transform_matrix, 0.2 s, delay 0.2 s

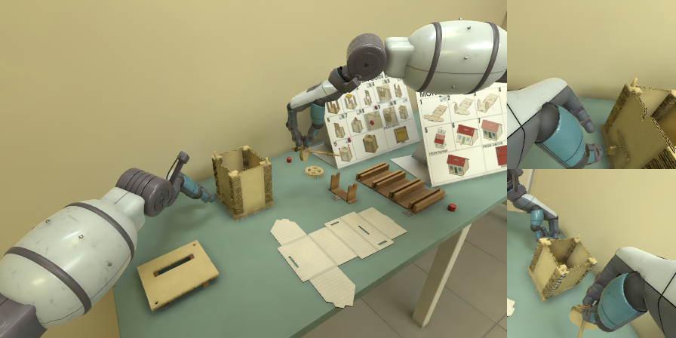R 818 -107 189, 5 4 -100, 76 64 7, 0, tips 21 48 153, 29 66 155, 6 66 154. L 874 174 60, 15 -69 -70, -97 -25 5, 9, tips 21 -37 153, 23 -80 155, 9 -54 93. Base. Camera 209 265 517, 81 -30 -51, -37 -93 -6
right matrix: -0.644 0.763 0.054 0.818 0.765 0.643 0.041 -0.107 -0.004 0.068 -0.998 0.189; gripper: 0.000; thumb: 0.021 0.048 0.153; index: 0.029 0.066 0.155; middle: 0.006 0.066 0.154
left matrix: 0.212 -0.966 0.148 0.874 -0.673 -0.254 -0.694 0.174 0.708 0.047 -0.704 0.060; gripper: 0.009; thumb: 0.021 -0.037 0.153; index: 0.023 -0.080 0.155; middle: 0.009 -0.054 0.093
base: 0.000 0.000 0.000

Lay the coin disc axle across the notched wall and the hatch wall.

right matrix: -0.848 0.529 0.043 0.835 0.530 0.846 0.060 -0.048 -0.004 0.074 -0.997 0.227; thumb: 0.023 0.062 0.149; index: 0.029 0.056 0.151; middle: 0.006 0.061 0.152
left matrix: 0.211 -0.966 0.149 0.874 -0.673 -0.254 -0.695 0.174 0.709 0.047 -0.704 0.060; gripper: 0.010; middle: 0.009 -0.054 0.092
